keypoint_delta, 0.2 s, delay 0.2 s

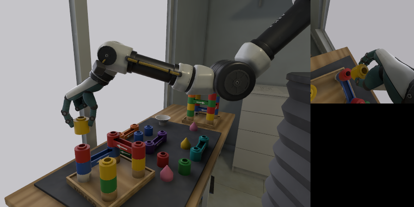R -215 203 504, 0 100 0, -100 0 -2, 35, tips 15 22 124, 24 72 125, 6 72 125, -10 43 56, -22 42 51. Base. Camera 410, 1 27 96, 100 -2 0

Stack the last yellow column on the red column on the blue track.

R500509492485500500514501501t501513497i499495499m500493498r500500500l500500500 B500500500
